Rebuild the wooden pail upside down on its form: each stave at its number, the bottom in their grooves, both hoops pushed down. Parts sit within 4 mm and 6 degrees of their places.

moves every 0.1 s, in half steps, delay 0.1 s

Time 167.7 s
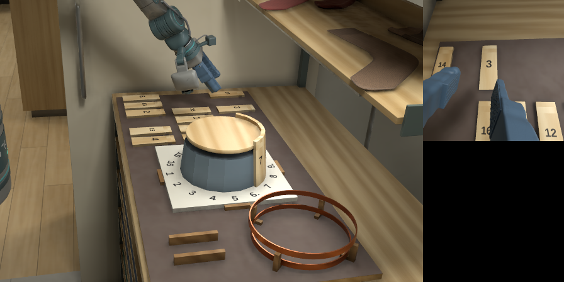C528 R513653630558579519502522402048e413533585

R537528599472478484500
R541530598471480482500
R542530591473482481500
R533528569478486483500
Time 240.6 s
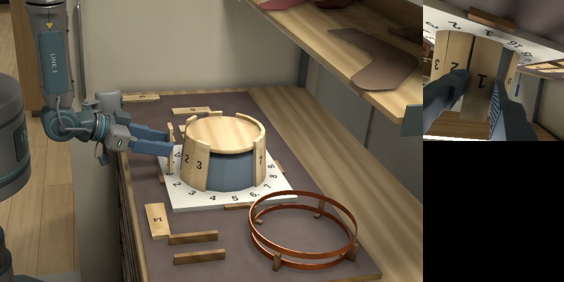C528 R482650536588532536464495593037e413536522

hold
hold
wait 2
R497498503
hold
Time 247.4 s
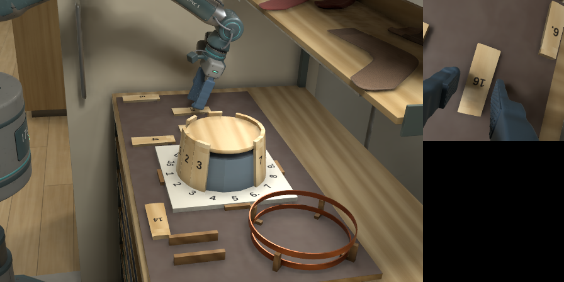C528 R494665632464593504477487596048e438559603

R497528499
R498520496
R500512496
R500508496499500498479
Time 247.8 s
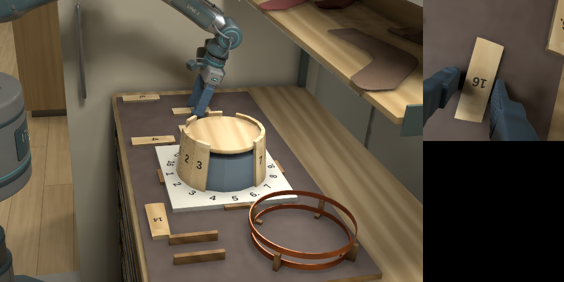C528 R494670633465593505477486596048e439562602

hold
hold
hold
hold
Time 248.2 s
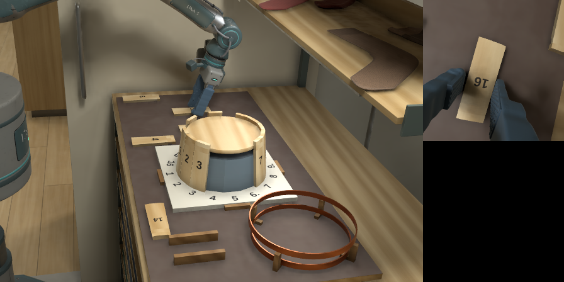C528 R495671632466594504478488597038e439562603

hold
hold
R496504502503500501500
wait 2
R496494502
R496484500504500498500
R496476484502502488500
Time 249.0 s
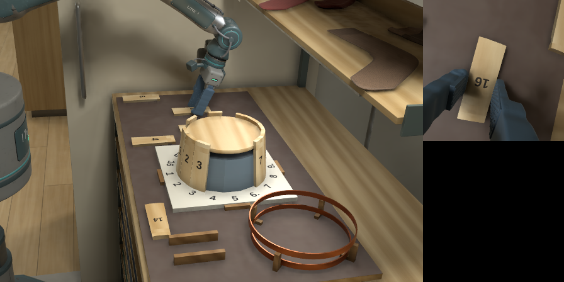C528 R495671632465594505478487597037e439562603

R494470466501506476500
R491466443499510466500
R489466427499510461500
R486468419498510460500
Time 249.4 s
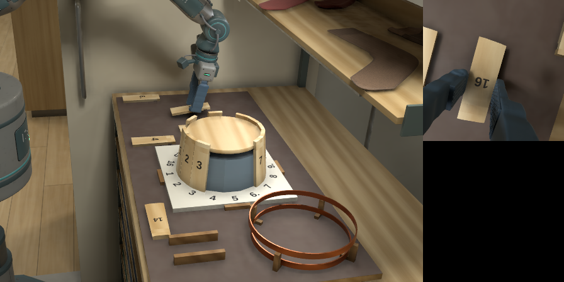C528 R494665625482598507480490598037e433547599

R484472416500510459500
R483472418500508459500
R485472417498508460500
R484474420498506460500
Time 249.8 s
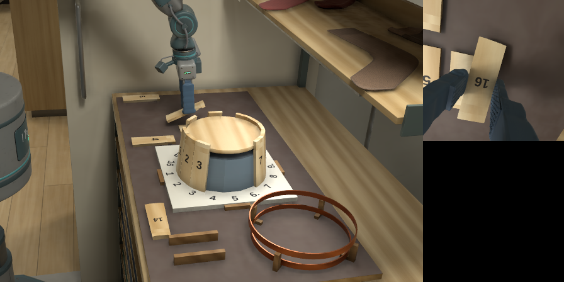C528 R491660608511599507484495599037e421528590

R485476422500506459500
R483476423500506459500
R483476423500506459500
R483480423500504459500
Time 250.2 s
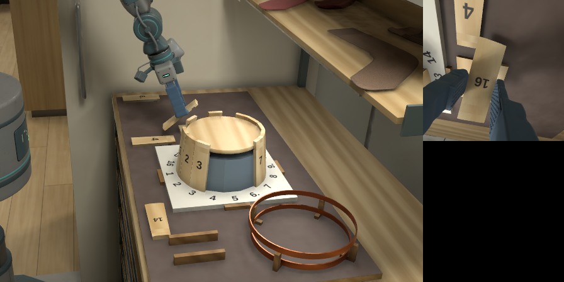C528 R488655592539592506487499599037e411517582

R485482422500504459500
R486482419500506459500
R488482418500508459500
R488486418500508459500
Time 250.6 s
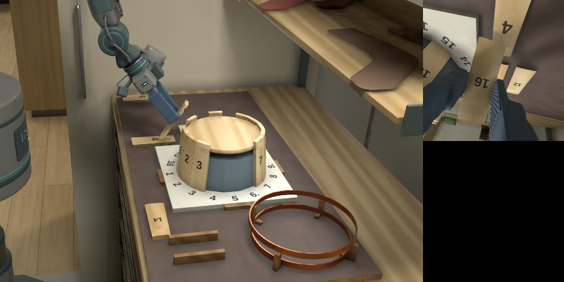C528 R484652577563577505491501600037e408513574

R490490420502508458500
R493492421502508458500
R495494422502510458500
R501496424502510458500
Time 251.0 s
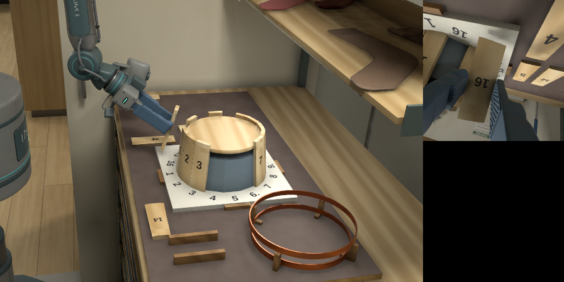C528 R482650561583556502496502600037e413518563

R504498431502510458500
R507500449501506465500
R507500471501504476500
R504498490499502487500
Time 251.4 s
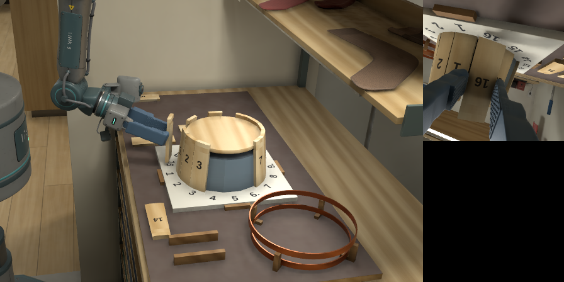C528 R483650548594534498502501600037e424532549

R502498499500500494500
hold
R498498501
hold
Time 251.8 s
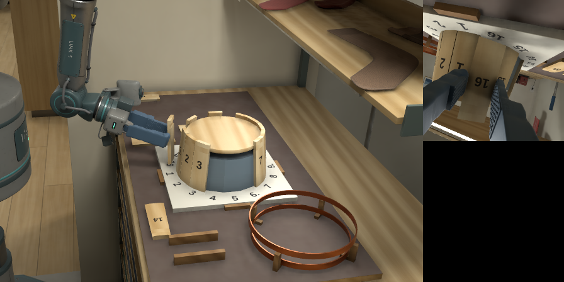C528 R484650547595530498502501600037e426536547

R507500501
R523506499498500501500
R532508498
R525506498
